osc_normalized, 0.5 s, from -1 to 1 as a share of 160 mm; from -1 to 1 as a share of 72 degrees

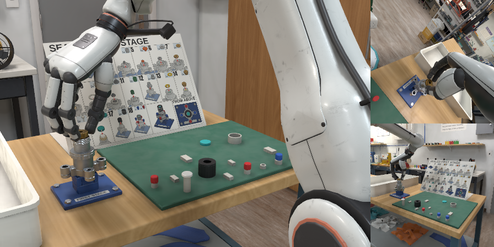R 623 49 144, 12 9 -99, -24 97 5, 24, tips 22 44 177, 34 88 178, 9 89 178, -14 57 94, -30 56 84. Base. Camera -97 340 406, 75 -57 -32, -61 -80 0

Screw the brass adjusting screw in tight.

[-0.005, -0.001, 0.000, -0.003, 0.003, 0.008, 0.94, 0.010, 0.109, -0.030, -0.010, -0.027, -0.014, 0.000, -0.024, -0.017, 0.001, -0.001, -0.040, 0.003, 0.007, -0.042, 0.000, 0.000, 0.000]
